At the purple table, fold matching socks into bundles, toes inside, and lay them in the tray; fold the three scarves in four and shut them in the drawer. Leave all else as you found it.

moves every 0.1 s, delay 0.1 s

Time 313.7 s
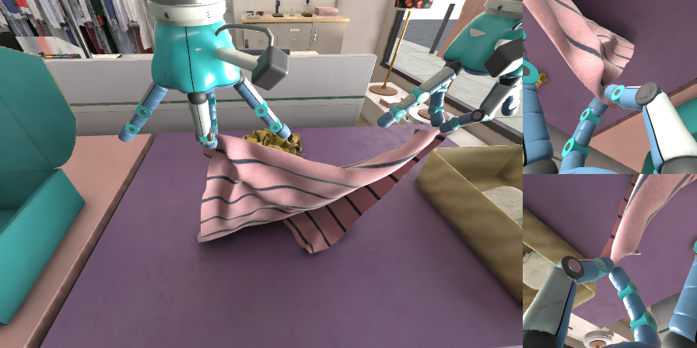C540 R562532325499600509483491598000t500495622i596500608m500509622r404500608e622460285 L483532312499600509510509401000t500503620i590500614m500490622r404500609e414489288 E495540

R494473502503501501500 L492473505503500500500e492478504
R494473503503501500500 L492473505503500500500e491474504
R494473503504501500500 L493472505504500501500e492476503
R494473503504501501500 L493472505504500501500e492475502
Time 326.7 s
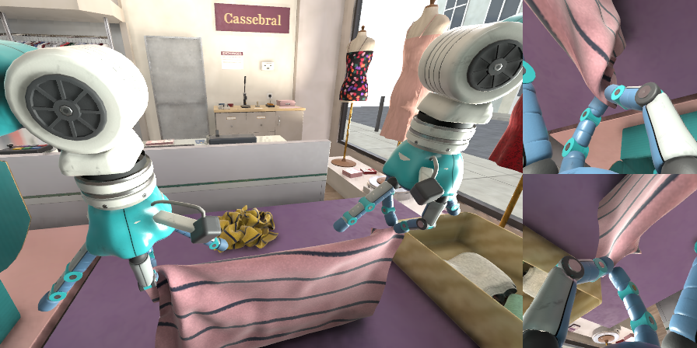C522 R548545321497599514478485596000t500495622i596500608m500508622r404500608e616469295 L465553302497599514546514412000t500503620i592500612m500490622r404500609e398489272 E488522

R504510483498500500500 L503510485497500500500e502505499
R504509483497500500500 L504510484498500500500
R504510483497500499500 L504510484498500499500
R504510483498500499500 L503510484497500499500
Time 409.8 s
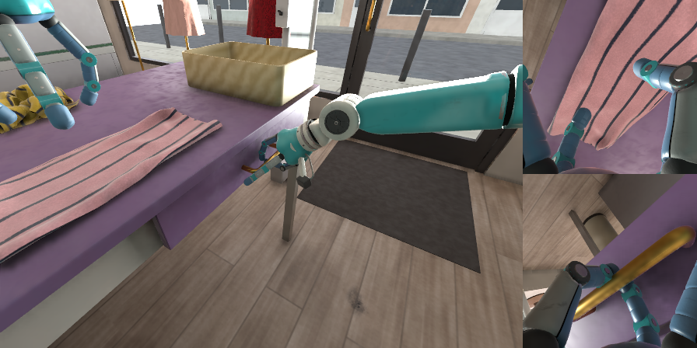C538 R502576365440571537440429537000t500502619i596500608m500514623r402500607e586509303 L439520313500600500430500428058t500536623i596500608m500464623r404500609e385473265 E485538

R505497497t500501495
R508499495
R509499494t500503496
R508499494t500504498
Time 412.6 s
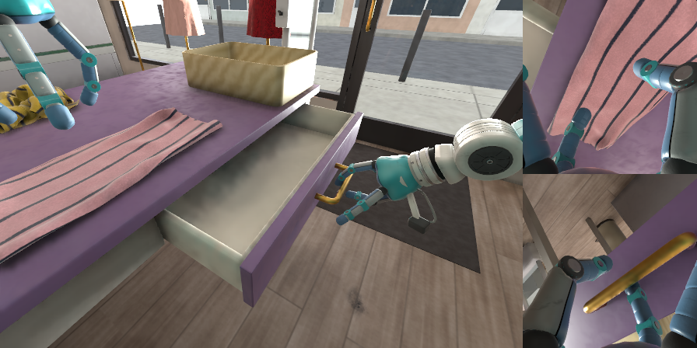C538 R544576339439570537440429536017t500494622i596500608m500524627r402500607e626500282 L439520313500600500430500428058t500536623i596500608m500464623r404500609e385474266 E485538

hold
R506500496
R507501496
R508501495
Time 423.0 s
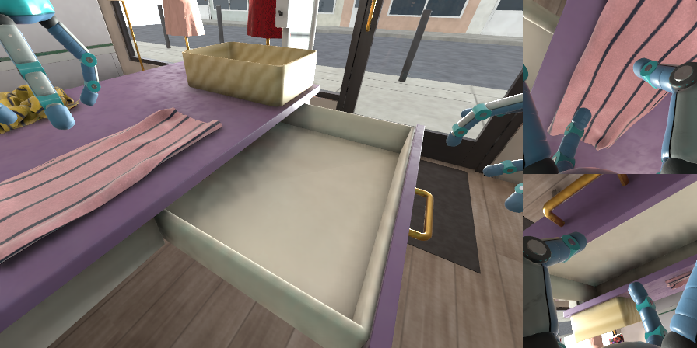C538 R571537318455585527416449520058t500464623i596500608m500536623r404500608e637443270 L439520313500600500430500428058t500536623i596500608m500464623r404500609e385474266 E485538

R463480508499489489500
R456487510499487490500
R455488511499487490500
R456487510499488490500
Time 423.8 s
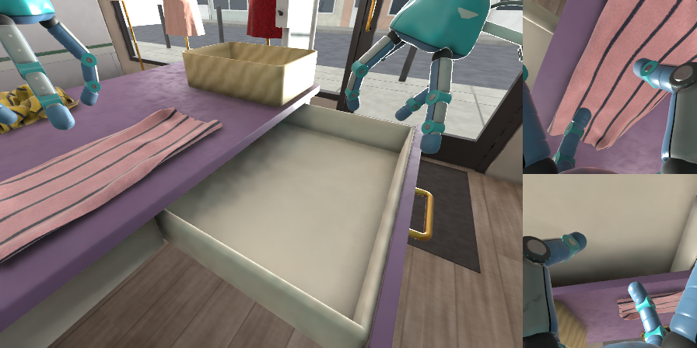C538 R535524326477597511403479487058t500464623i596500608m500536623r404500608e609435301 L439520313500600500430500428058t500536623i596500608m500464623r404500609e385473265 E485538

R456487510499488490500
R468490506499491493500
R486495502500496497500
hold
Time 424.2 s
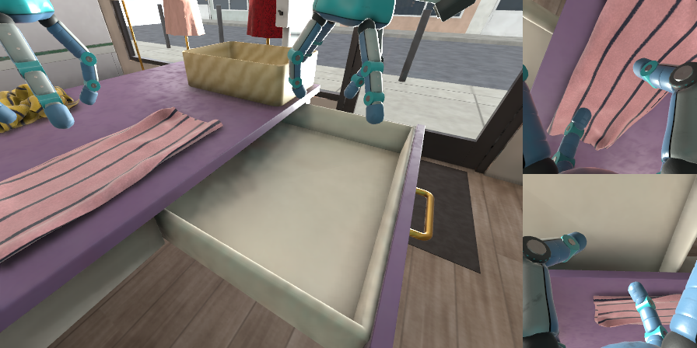C538 R519520329488599507404490473058t500464623i596500608m500536623r404500608e588432310 L439520313500600500430500428058t500536623i596500608m500464623r404500609e385473265 E485538

L501498499
R500499499
R488501499500497500500 L497501505
R471505498500493499500e469504509 L493505513
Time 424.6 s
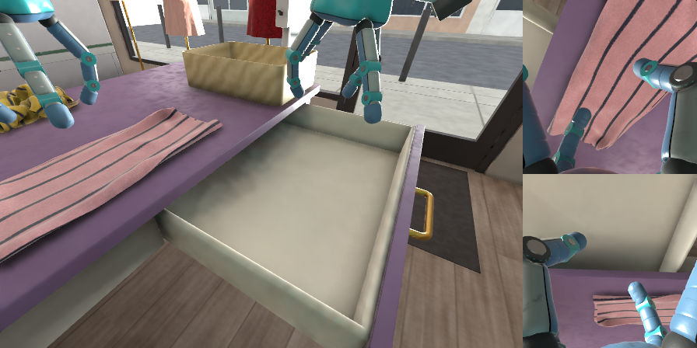C538 R518520329488599507404491472058t500464623i596500608m500536623r404500608e587432311 L439520313500600500430500428058t500536623i596500608m500464623r404500609e385473266 E485538

R460508498499491497500e457506511 L489508518
R458508498499491497500e456511510 L488509519
R458509497500490498500e458512507 L489508519
R459509497500490498500 L490508519
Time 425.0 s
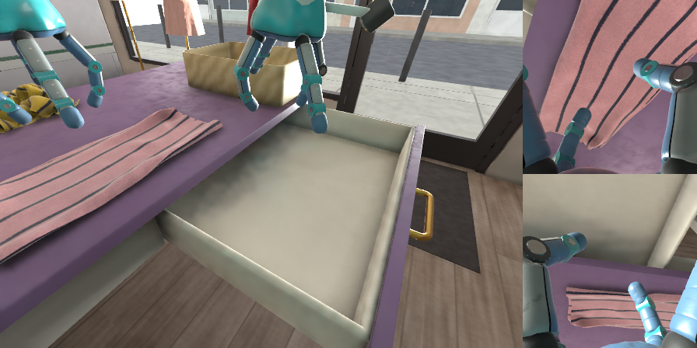C538 R501524329491600504409494460058t500464623i596500608m500536623r404500608e571436315 L435524321500600500430500428058t500536623i596500608m500464623r404500609e387475267 E485538

R458508498499490498500 L489508519
R458508498499491498500 L489508519
R458508498500491498500 L490508519
R458507498500490498500e458518493 L490507518
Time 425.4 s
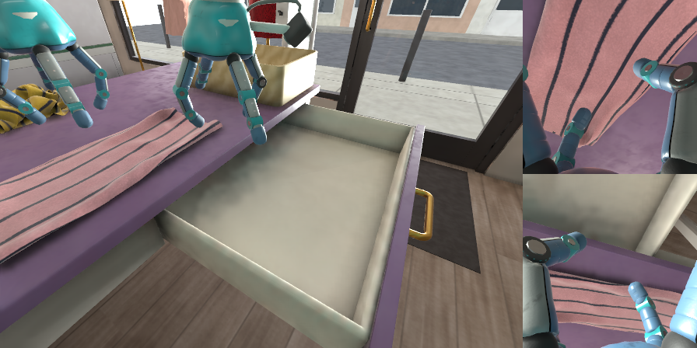C538 R482529328495600502415496447058t500464623i596500608m500536623r404500608e552443316 L430529330500600500430500428058t500536623i596500608m500464623r404500609e390476269 E485538

R458508497499490498500e456518489 L489507519
R458508497500490498500 L489508519
R458508498500490498500 L490508519
R458508498500491498500 L490508519
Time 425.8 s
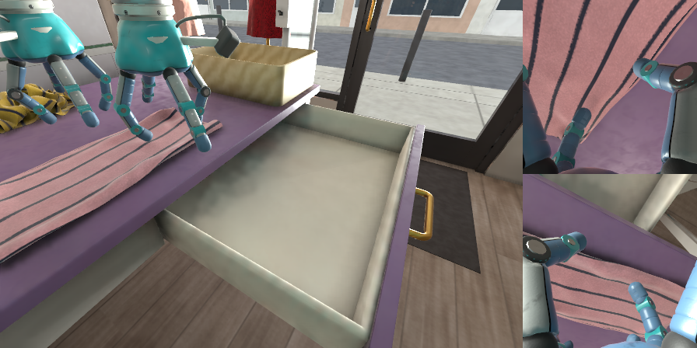C538 R464533327498600500425499434058t500464623i596500608m500536623r404500608e533452311 L425533339500600500430500428058t500536623i596500608m500464623r404500609e395477272 E485538

R470506498500493499500 L493505513
R487502499 L497501505
hold
hold
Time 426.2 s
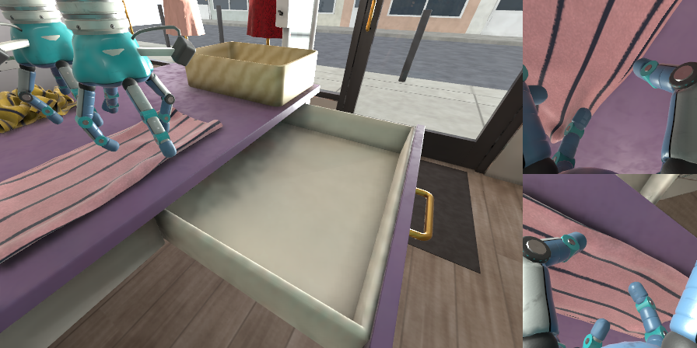C538 R453536326500600499430500428058t500464623i596500608m500536623r404500608e519461304 L422535344500600500430500428058t500536623i596500608m500464623r404500609e400477275 E485538

R500500500 L500500499
R499508500502500502500 L499509499
R498518501504500504500 L500518500
R498522502505501505500 L501522500
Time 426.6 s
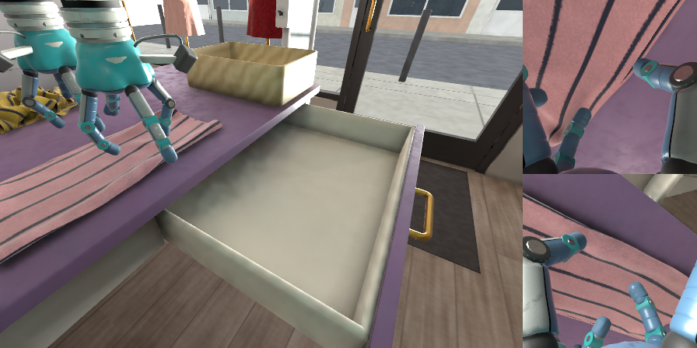C538 R453538327498600502430500428058t500464623i596500608m500536623r404500608e519462304 L422538344500600501430500428058t500536623i596500608m500464623r404500609e400478274 E485538

R498521501505501505500e501505501 L500521500
R499511500503500503500e499501500 L499512499
R500502499e500503501 L500502499
Re501502501
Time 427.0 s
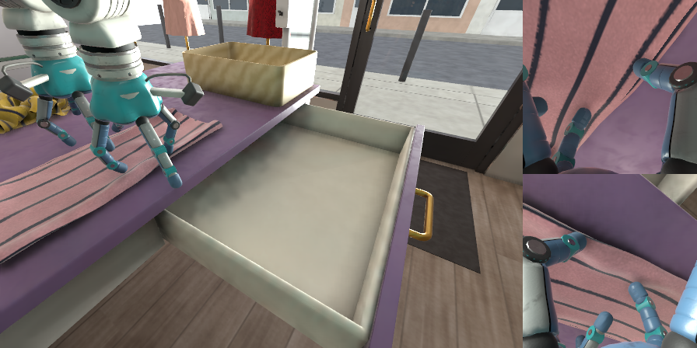C538 R452546328492599507430500428058t500464623i596500608m500536623r404500608e520465304 L422546344500600501430500428058t500536623i596500608m500464623r404500609e403482275 E485538

hold
hold
hold
R500503499 L500503499
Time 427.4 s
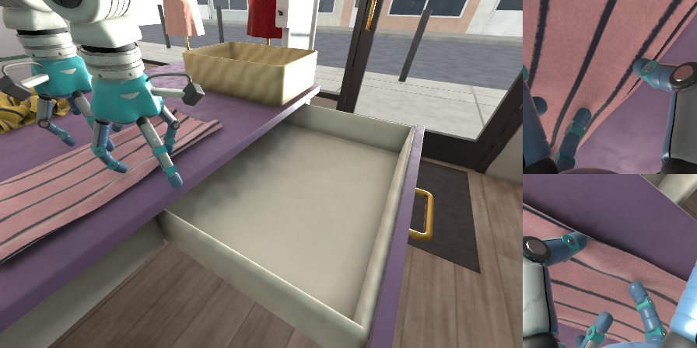C538 R452546328492599507430500428058t500464623i596500608m500536623r404500608e521465305 L422546344500600501430500428058t500536623i596500608m500464623r404500609e403482275 E485538

R500507500 L500507499
R500506499 L500506499
R500503499 L501503500
R500502499 L501502499
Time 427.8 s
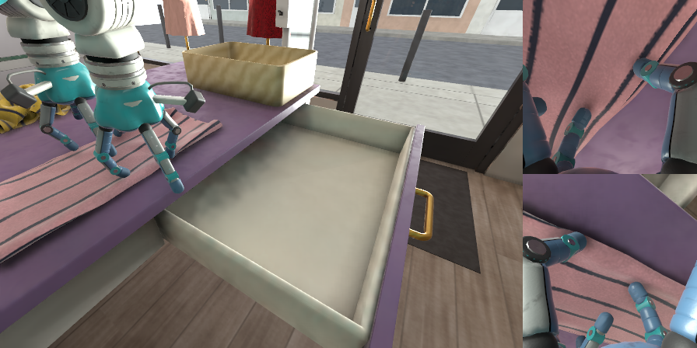C538 R452549328492599507430500428058t500464623i596500608m500536623r404500608e520467304 L422548344500600500430500428058t500536623i596500608m500464623r404500609e403484274 E485538

R500502499 L501502499
R500502499 L500502500
R501502499 L500502500
R501503499
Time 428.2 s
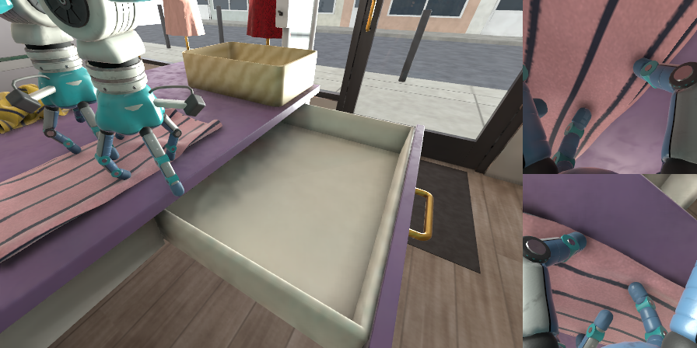C538 R452550328492599507430500428058t500464623i596500608m500536623r404500608e520468304 L422550344500600501430500428058t500536623i596500608m500464623r404500609e404484275 E485538

L500499499
hold
hold
Rm500500501 L500500500
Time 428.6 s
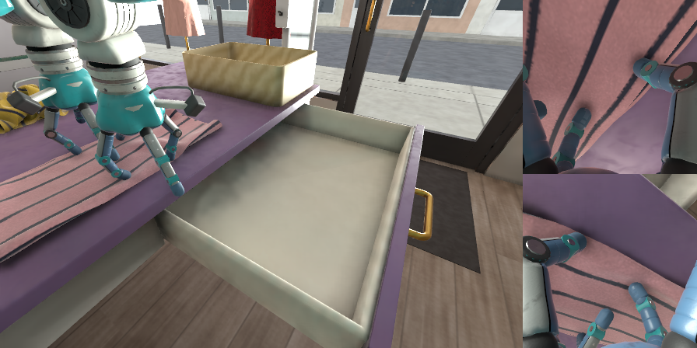C538 R452550328492599507430500428059t500464623i596500608m500536623r404500608e520468304 L422550344500600501430500428058t500536623i596500608m500464623r404500609e404485275 E485538

L500501500
Rm500499501
hold
L500501499499500500500
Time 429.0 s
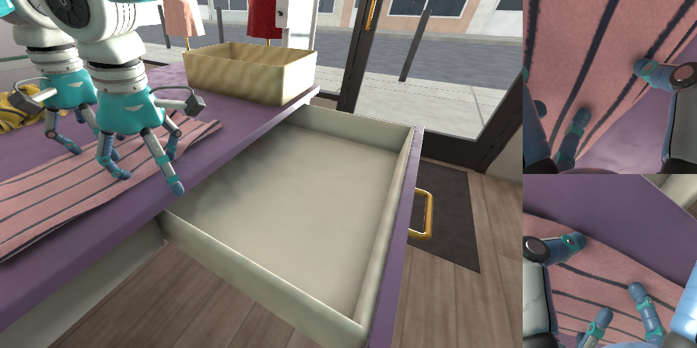C538 R452550328492599507430500428058t500464623i596500608m500536623r404500608e520468304 L422550345500600501430501428058t500536623i596500608m500464623r404500609e404485275 E485538

hold
Rm500500501
Rt500504500m500496500 Lt500496500m500504500
Rt500512500m500488500 Lt500488500m500512500
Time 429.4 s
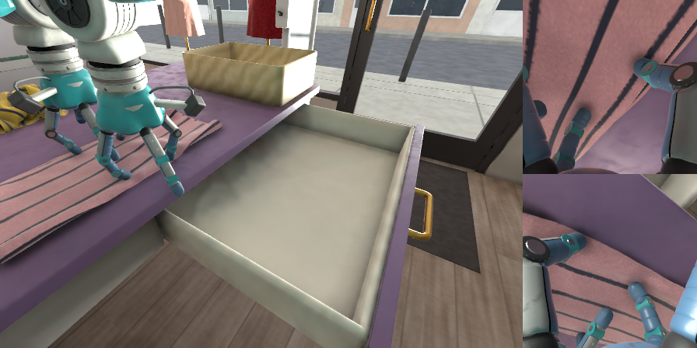C538 R452550328492599507430500428058t500464623i596500608m500535623r404500608e520468304 L422550345500600500430500428058t500536623i596500608m500464623r404500609e405485275 E485538

hold
Rt500512500m500488500 Lt500488500m500512500
Rt500506500m500493500 Lt500494500m500507500
Rt500509497i498500502m500486495r501500501 Lt500490496i499500501m500514495r502500502
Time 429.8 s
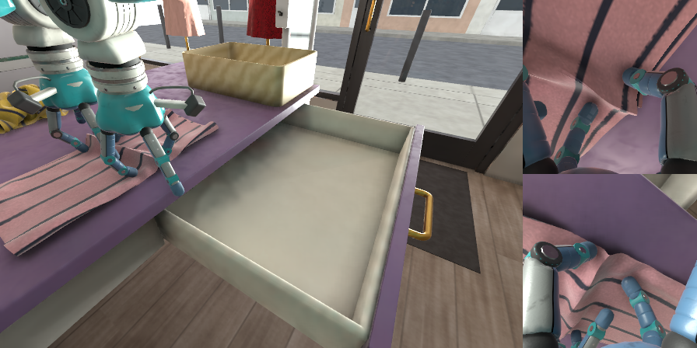C538 R452550328492599507430500428034t500477623i596500608m500524623r404500608e520468304 L422550344500600500430500428034t500523623i596500608m500476623r404500609e405485275 E485538

Rt500518491i495500504m500474486r504500503 Lt500482490i496500503m500526486r505500504
Rt500523487i495500504m500469480r507500506 Lt500477487i493500505m500531480
Rt500517490i495500504m500477485 Lt500484491m500522486r505500504
Rt500509495i495500504m500488494r505500504 Lt500491496i495500504m500511494r505500504
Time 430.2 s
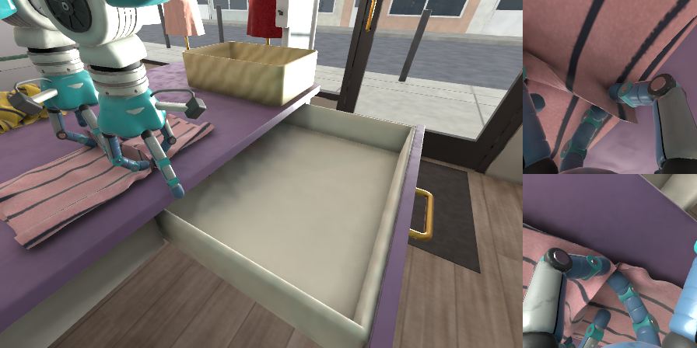C538 R452551328492599507430500428000t500491617i592500612m500505614r408500612e520469304 L422551344500600500430500428000t500508616i591500612m500495614r409500612e405485275 E485538

R500498499t500507497i495500504m500491496r505500504 Lt500494498i494500504m500509496r505500504
Rt500507498i494500504m500493498r505500503 Lt500494498m500508497r506500504
Rt500506499i494500504m500496500r504500503 Lt500495499i494500504m500505500r506500504
Rt500504500i494500504m500498502r503500502 Lt500496501i494500503m500502502r505500503
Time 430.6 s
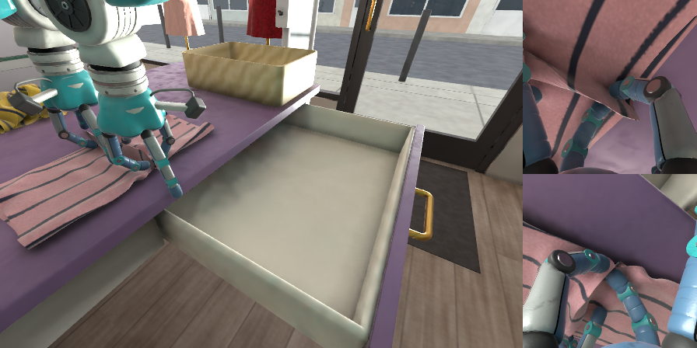C538 R452551328492599507430500428000t500491619i586500616m500505616r414500617e520469304 L422551344500600500430500428000t500509619i585500617m500495616r414500617e405485275 E485538

Rt500503500i494500503m500500502r504500502 Lt500498501i494500503m500500503r505500503
Rt500502500i496500502m500501502r501500500 Li494500503m500499502r503500501
Rt500500501i499500500m500502502 Lt500499501i499500501m500499502r501500500
Ri503500498m500503502r499500499 Lt500500501i504500498m500498502r498500498
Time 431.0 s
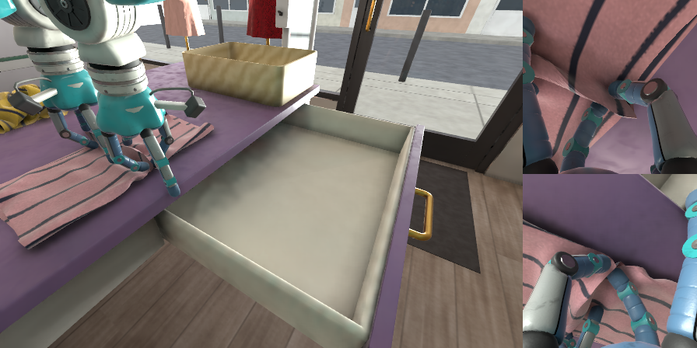C538 R452550328492599507430500428001t500492621i580500620m500507619r417500618e520469304 L422551344500600500430500428001t500508621i579500620m500493620r420500620e405485275 E485538

Rt500498501i506500497m500503502r498500499 Lt500501501i507500496r495500497
Ri507500496m500503502r496500497 Li508500495m500499501r493500496
Rt500497502i507500496m500503502r494500496 Li508500495m500499501r493500496
Ri506500496m500503502r494500496 Lt500502501i507500496m500498501r494500496
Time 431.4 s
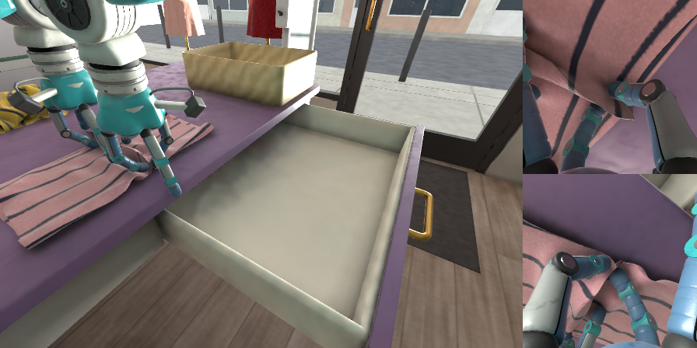C538 R452550328492599507430500428003t500492621i586500616m500508620r414500616e520469304 L422551344500600500430500428002t500507621i585500616m500492621r414500616e405485275 E485538

Ri505500496m500504502r495500496 Li505500496r495500496
Ri505500496m500503502r496500497 Li503500497r496500497
Rt500504498m500494497r498500499 Lt500495498i502500498m500508496
Rt500512493i501500499m500482489r502500502 Lt500487493i501500499m500519488r502500502
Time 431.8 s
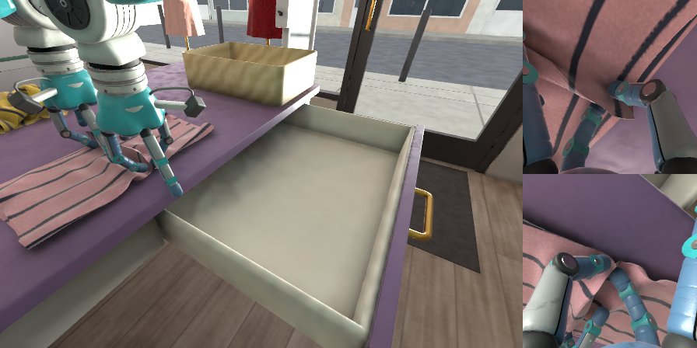C538 R452550328492599507430500428003t500492621i591500613m500508621r408500612e520469304 L422551344500600500430500428002t500507621i590500614m500492622r408500612e405485275 E485538

Rt500519487i497500502m500474479r505500504 Lt500481486i499500500m500527478r505500504
Rt500518487i495500504m500474479 Lt500481486i498500502m500528477
Ri495500504r505500504 Li498500502r506500504
Rt500518487i494500504r505500503 Lt500481486i499500501r505500503
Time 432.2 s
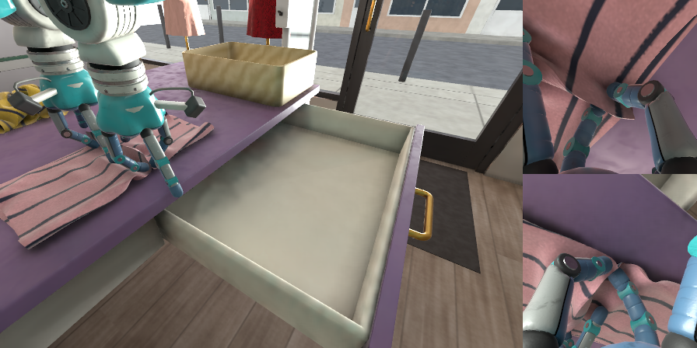C538 R452550328492599507430500428000t500494621i590500614m500507620r412500615e520469304 L422551344500600500430500428000t500506621i587500616m500493621r412500615e405485275 E485538

Ri496500503 Li498500501r505500503
Lr505500503
Ri497500502r504500502 Lr505500503
Ri499500501r505500503 Li497500502r505500502
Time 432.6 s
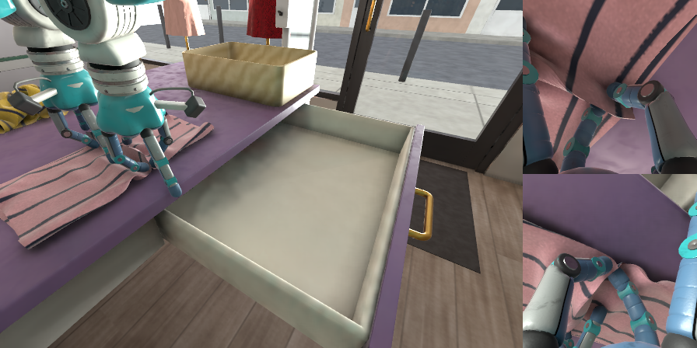C538 R452550328492599507430500428000t500494620i585500617m500507620r416500618e520469304 L422551344500600500430500428000t500506621i585500618m500493621r418500619e405485275 E485538

Rr505500503 Li496500502
R500497499r504500502 L500496500r503500501
R500492499 L500490499r503500501
R501487499 L500485499i497500501
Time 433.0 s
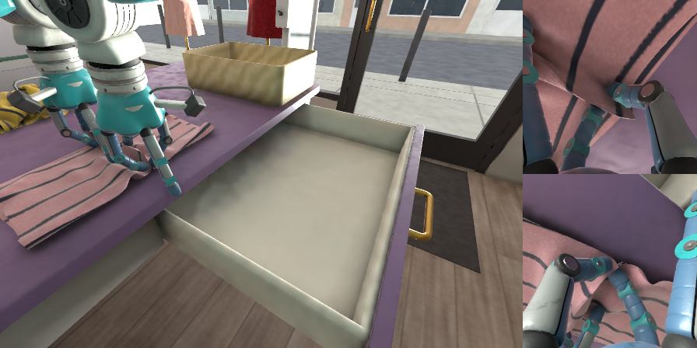C538 R452550328492599507430500428000t500494621i584500618m500507620r422500621e520468304 L422550344500600500430500428000t500506621i581500620m500493621r422500621e405484275 E485538

R501484499r502500501 L500484499i496500502
R500484499 L501484499i496500502
R500485500 L500484499i497500502
R500485500 L500484499i498500501
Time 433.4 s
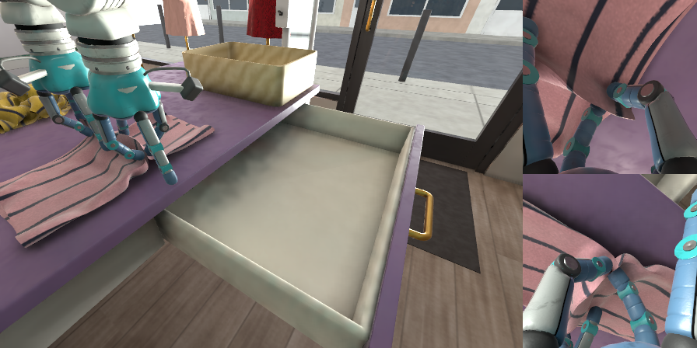C538 R452544328492599507430500428000t500494621i584500618m500507620r424500622e521464305 L422544344500600500430500428000t500506621i577500621m500493621r424500621e403482275 E485538

R500485499 L500484499
R501485499 L501485499
R501485499e501487500 L500485499
R500488499e498490499 L500488499
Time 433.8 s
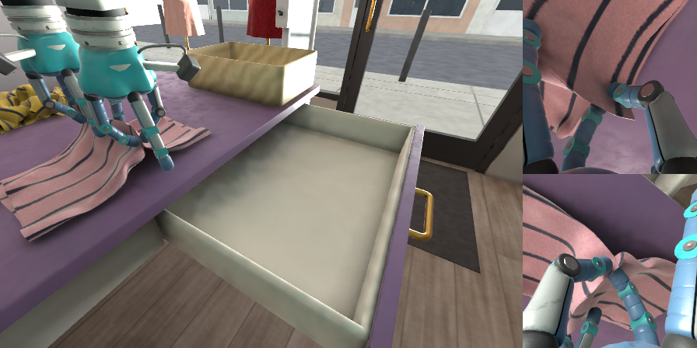C538 R452537328492599507430500429000t500494621i584500618m500507620r424500622e522461306 L422537344500600500430500428000t500506621i575500622m500493621r424500621e402479275 E485538

Re500498500 L500493499
Le499497500
hold
hold
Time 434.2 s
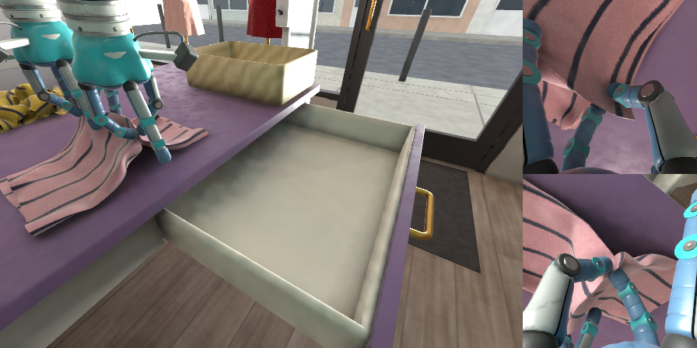C538 R452535328492599507430500429000t500494621i584500618m500507620r424500622e522458305 L422535344500600500430500428000t500506621i575500622m500493621r424500621e401477275 E485538

hold
hold
R501488499499500499500 L501488500
R501477499498500498500 L501477499
